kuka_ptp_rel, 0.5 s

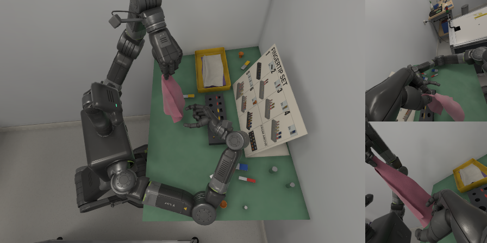R joints 86 39 -43 90 147 -83 29, 428 -93 205, -87 46 -19, 46 89 0, 39, tips 15 10 125, 15 84 125, 6 44 74, -10 40 66, -21 39 60. L joints 145 9 -60 54 127 -104 -5, 406 -20 397, -14 -2 -99, -15 99 0, 0, tips 14 -38 125, 17 -52 126, 6 -45 63, -10 -43 56, -22 -42 51. Torso joints 119. Base. Camera 365 -440 846, 5 46 -89, 92 -38 -14

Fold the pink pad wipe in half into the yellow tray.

R: PTP_REL {A1 0.22, A2 0.09, A3 0.16, A4 0.16, A5 -0.25, A6 0.16, A7 -0.24}
R: GRIP(39.5)
L: PTP_REL {A1 0.09, A2 -0.02, A3 0.04, A4 -0.15, A5 -0.01, A6 -0.09, A7 -0.05}
L: GRIP(0.4)
SET_base({forward -0.2, left 0.5, turn_left 0.00})
